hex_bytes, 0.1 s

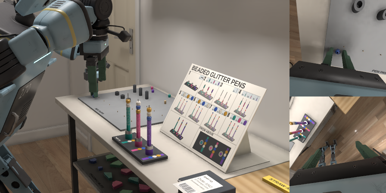R -132 321 1177, 0 100 0, -11 0 -99, 110. L -252 626 2068, 0 100 0, 48 0 -88, 29. Base. Camera 1454, 0 30 96, 100 0 0

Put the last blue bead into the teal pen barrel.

800800800800800800000800800800800800800BDA800800800
